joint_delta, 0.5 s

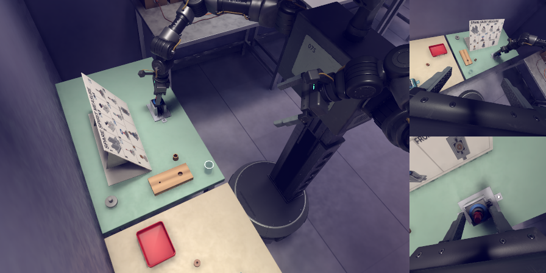R joints 84 53 -116 84 -51 -8 -44, 555 -468 101, 19 -5 -98, -25 -97 0, 56. L joints 126 39 -65 142 -75 15 -4, 390 105 577, 46 -50 -73, -61 -78 16, 110. Torso joints 913. Base. Camera 843 455 1162, -30 -48 -82, -89 46 6

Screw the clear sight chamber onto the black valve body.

R568475509607412499580507 L499501500497500501496500 T499 B500500500
